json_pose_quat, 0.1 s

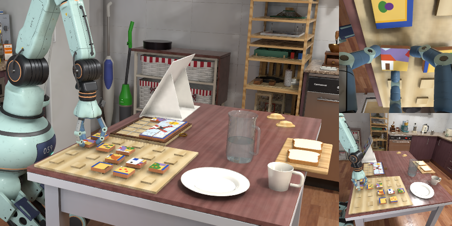R 256 -114 30, 0 0 -100, 75 -66 -1, 52, tips 0 -36 147, 29 18 146, -28 16 146. Base. Camera 852 -1445 527, -22 94 -26, 97 23 4
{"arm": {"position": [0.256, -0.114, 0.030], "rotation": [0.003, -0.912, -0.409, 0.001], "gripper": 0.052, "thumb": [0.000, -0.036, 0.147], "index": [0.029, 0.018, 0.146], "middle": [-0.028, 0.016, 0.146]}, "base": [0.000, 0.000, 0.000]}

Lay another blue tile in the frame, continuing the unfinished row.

{"arm": {"position": [0.256, -0.113, 0.042], "rotation": [0.003, -0.914, -0.405, 0.001], "gripper": 0.037, "thumb": [0.000, -0.029, 0.145], "index": [0.022, 0.012, 0.144], "middle": [-0.023, 0.014, 0.145]}}
